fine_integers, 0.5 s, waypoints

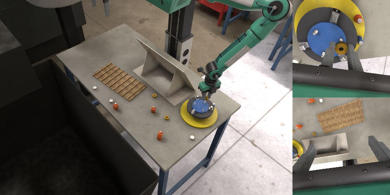R 501 5 1400, 0 0 -100, 0 -100 0, 110. L 215 547 984, 0 0 -100, -95 32 0, 25. Base. Camera 1043 1001 2023, -42 -50 -76, -76 65 -1
50075,483,140022,31397,0,-29,11000,21487,54659,98375,-18283,25529,31,2517,0,0,0

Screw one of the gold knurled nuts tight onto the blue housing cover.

50143,526,140000,31404,0,-21,11000,21579,54761,96828,-18285,25529,31,0,9,15,3
